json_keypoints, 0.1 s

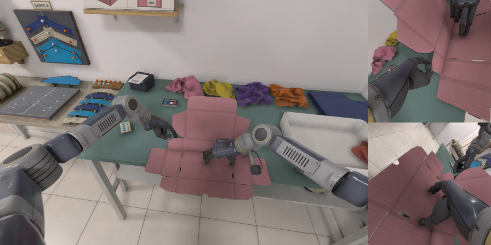R 563 -66 817, 22 2 -98, 1 100 3, 83, tips 13 -3 124, 22 95 126, 6 96 125, -10 40 66, -21 39 60. L 623 182 841, -10 0 -100, -68 73 6, 0, tips 33 -78 94, 29 -110 121, 5 -40 64, -10 -37 58, -22 -38 55. Base. Head 8 42. Camera 112 12 1420, 74 10 -67, 14 -99 0
{"right": {"points": [536.8, -68.8, 934.2, 562.2, -117.4, 815.7, 563.6, -14.6, 818.5], "thumb": [13.4, -2.8, 123.9], "index": [22.3, 94.5, 125.5], "middle": [6.5, 95.7, 125.5], "ring": [-9.6, 40.2, 66.1], "little": [-21.0, 39.0, 59.9]}, "left": {"points": [634.4, 182.7, 960.6, 615.7, 189.5, 841.9, 629.3, 174.9, 840.6], "thumb": [32.7, -77.8, 94.3], "index": [28.9, -109.6, 121.4], "middle": [5.4, -40.3, 64.3], "ring": [-10.0, -37.5, 58.5], "little": [-21.9, -37.5, 54.7]}, "base": [0.0, 0.0, 0.000], "head": [0.140, 0.732]}

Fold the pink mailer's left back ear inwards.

{"right": {"points": [538.4, -68.5, 920.8, 563.4, -118.8, 802.9, 564.2, -15.3, 804.3], "thumb": [15.2, -1.8, 124.2], "index": [23.7, 96.1, 124.9], "middle": [6.4, 95.6, 125.5], "ring": [-9.5, 40.1, 66.0], "little": [-21.2, 39.1, 59.4]}, "left": {"points": [637.2, 182.8, 958.8, 618.3, 189.8, 840.1, 631.9, 175.2, 838.8], "thumb": [32.7, -77.9, 94.2], "index": [28.8, -109.2, 121.7], "middle": [5.4, -40.3, 64.2], "ring": [-10.2, -38.1, 58.3], "little": [-21.7, -38.3, 55.3]}, "head": [0.139, 0.731]}
